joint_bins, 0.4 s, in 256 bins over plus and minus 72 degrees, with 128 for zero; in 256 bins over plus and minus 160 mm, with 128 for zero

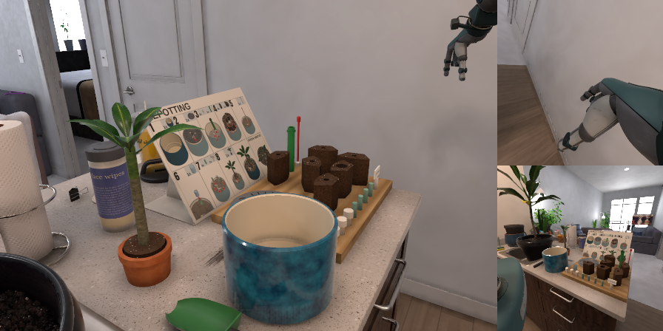R joints 34 26 94 23 0, 586 -335 1207, 0 0 -100, 83 -56 0, 62, tips 15 -6 124, 15 98 125, 6 44 74. Torso joints 790. Base. Camera -84 759 1358, 82 -45 -36, -49 -87 -3

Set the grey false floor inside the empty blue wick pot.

115 128 128 128 125 90 128 140 128 128 115 128 128 128 128 128 128 128 128
